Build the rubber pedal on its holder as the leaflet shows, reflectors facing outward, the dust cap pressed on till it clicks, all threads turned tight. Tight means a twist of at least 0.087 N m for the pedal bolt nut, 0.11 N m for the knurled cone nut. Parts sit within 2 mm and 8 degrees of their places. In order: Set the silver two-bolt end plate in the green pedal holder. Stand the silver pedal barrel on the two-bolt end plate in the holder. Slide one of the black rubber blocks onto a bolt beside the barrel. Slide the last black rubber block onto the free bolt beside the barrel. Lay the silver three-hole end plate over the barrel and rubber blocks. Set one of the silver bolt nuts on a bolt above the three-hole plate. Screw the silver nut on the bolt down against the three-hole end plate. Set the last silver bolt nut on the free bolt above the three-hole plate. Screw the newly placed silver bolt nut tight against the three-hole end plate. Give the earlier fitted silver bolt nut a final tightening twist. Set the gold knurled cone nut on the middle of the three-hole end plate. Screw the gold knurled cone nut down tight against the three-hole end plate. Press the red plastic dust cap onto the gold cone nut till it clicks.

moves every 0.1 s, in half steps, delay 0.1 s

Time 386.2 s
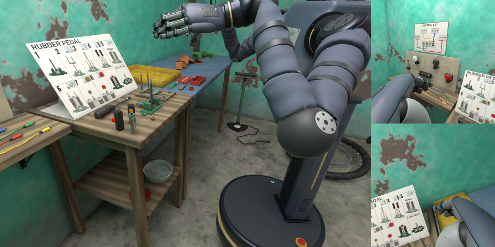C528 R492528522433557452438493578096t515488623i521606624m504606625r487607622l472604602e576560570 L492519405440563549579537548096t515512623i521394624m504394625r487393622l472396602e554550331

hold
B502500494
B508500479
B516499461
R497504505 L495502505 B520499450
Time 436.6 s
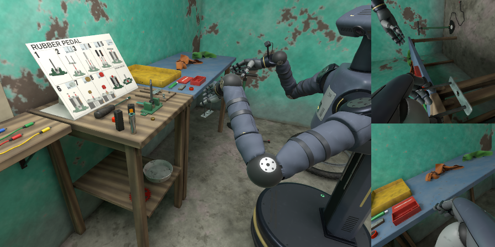C528 R573579546421557478468493595096t515488623i521606624m504606625r487607622l472604602e668611562 L522593468433563539448497415036t516472623i522408626m504432625r488423622l472421609e555598362

hold
hold
R500498500
hold
hold
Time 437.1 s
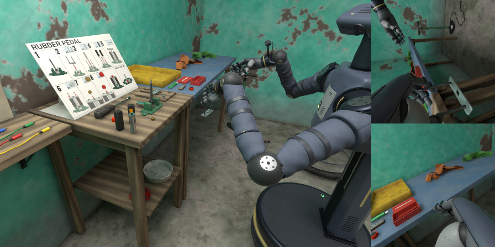C528 R573578546421557478468493595096t515488623i521606624m504606625r487607622l472604602e668610562 L522592468433563539448497415034t517471622i521409626m504433624r488423622l472421609e555597362

hold
R500492500e500494500 L501492498e501494498
R500482500e500484500 L501482498e501484498
R500472500e500472500 L502472501e501474498
R501464498e500464500 L502464501e500464500
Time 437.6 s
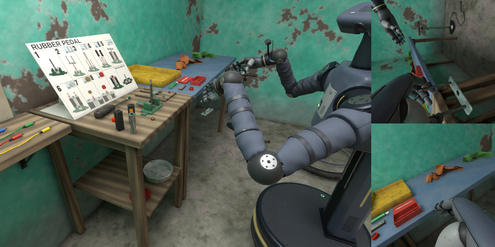C528 R573576546421557478468493595096t515488623i521606624m504606625r487607622l472604602e668608562 L522590468433563539448497415034t517471622i521409626m504433624r488423622l472421609e555595362

R502456499e498456501 L500454500e500458500
R502446501e493452504 L500446500e498454501
R500450500e493456502 L500452500e498456501
R500460500e498460499 L500458500e500460500
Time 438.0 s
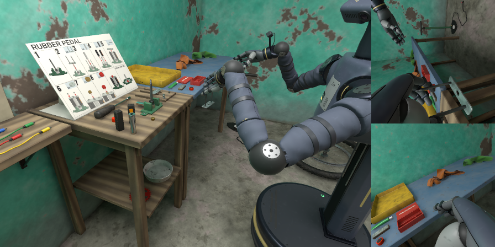C528 R573566546421557478468493595096t515488623i521606624m504606625r487607622l472604602e667599562 L522581468433563539448497415034t517471622i521409626m504433624r488423622l472421609e555586362

R500462500e500460500 L500460500t499492499e501462498
R500462500e502462501 L500462500e501462498
R500460500e500462500 L501460498e501462498
R500458500e498460499 L501458498e500460500
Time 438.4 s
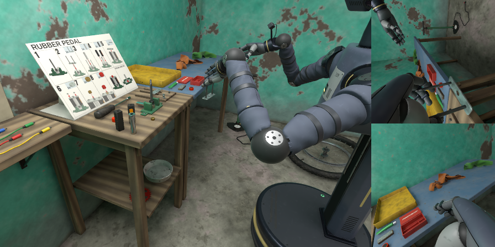C528 R573558546421557478468493595096t515488623i521606624m504606625r487607622l472604602e667590562 L522572468433563539448497415035t516471623i521409626m504433624r488423622l472421609e555577362

R500460500e500460500 L502460501e500460500
R500460500e500460500 L502460501e500460500
R502460501e500460500 L500458500e500460500
R502462499e502462501 L500460500e500462500
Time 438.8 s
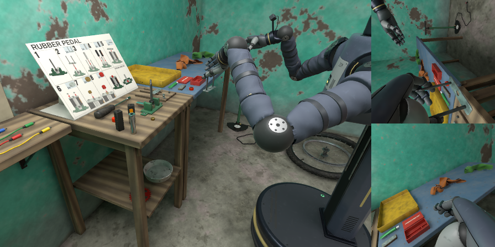C528 R573547546421557478468493595096t515488623i521606624m504606625r487607622l472604602e667579562 L522562468433563539448497415035t516472623i521409626m504433624r488423622l472421609e555566362

R501462498e500462500 L500462500e500464500
R500462500e500462500 L500462500e501462498
R500464500e502462499 L500464500e501462498
R500462500e500462500 L500462500e501462498
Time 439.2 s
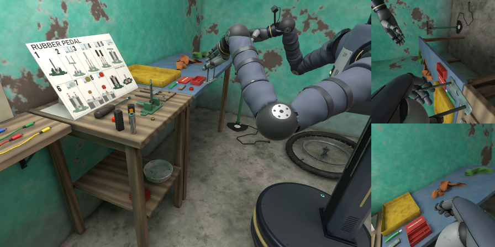C528 R573540546421557478468493595096t515488623i521606624m504606625r487607622l472604602e667573562 L522554468433563539448497415035t516472623i521409626m504433624r488423622l472421609e555560363

R500460500e498462499 L500460500e500462500
R500460500e500462500 L501460498m500503500e500462500
R500464500e504464499 L502464499e502464499
R500474500e509470496 L502474501e503468497
